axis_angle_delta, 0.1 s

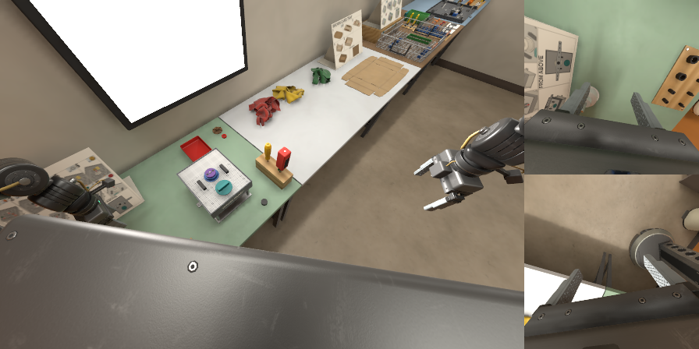R 419 -439 1127, 0 0 -100, -100 6 0, 110. L 231 558 977, 1 -1 -100, -55 -83 1, 73. Base. Camera 117 10 1598, 51 7 -86, 15 -99 0

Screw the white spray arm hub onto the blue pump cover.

right position: 0.0 0.0 0.0
left position: -2.5 5.0 -0.7; rotation: 0.31 0.05 0.95 1.6
base: 0.0 0.0 0.0
